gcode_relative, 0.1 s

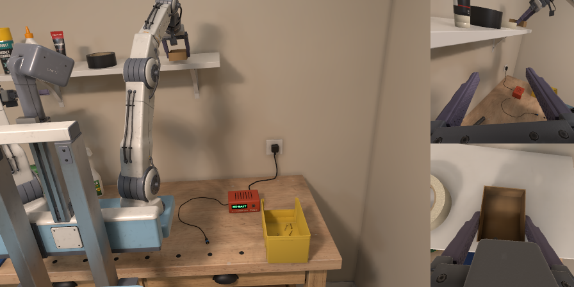R 763 -286 690, 63 0 -78, 0 -100 0, 70. L 622 214 604, 43 -90 -7, -87 -43 25, 80. Camera -597 -457 894, 91 3 -41, 1 -100 -7

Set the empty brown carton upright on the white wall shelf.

T1 G91 G1 X0.7 Y0.4 Z-2.6 A0.0 B0.0 C0.0 S68.4
